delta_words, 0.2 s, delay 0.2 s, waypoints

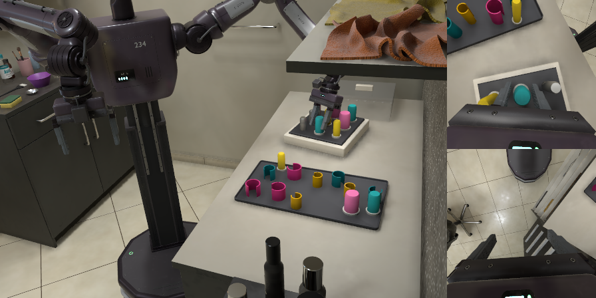R -363 452 875, 0 100 0, 97 0 24, 110. L 286 693 1352, -32 92 -24, -61 0 80, 43. Base. Camera 780, -4 49 87, 100 9 0

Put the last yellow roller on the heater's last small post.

R right 0 tipaway 0 L away 1 tipaway 0 B500500500
